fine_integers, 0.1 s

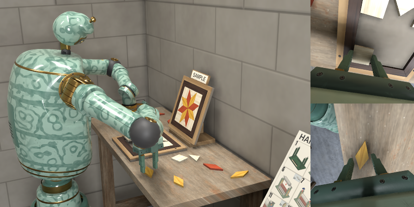R 322 -255 825, -1 0 -100, 98 22 -1, 47. L 361 59 838, 1 0 -100, 0 -100 0, 48. Base. Camera -174 -1552 1512, 36 88 -30, 92 -39 -3
32174,-25517,82540,-19603,-24512,125,4740,36102,5899,83814,-31415,19,-112,4840,0,0,0

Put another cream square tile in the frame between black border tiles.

32138,-25461,81996,-19605,-24520,106,4740,36069,5956,83471,-31416,13,-112,3848,2,-10,-2
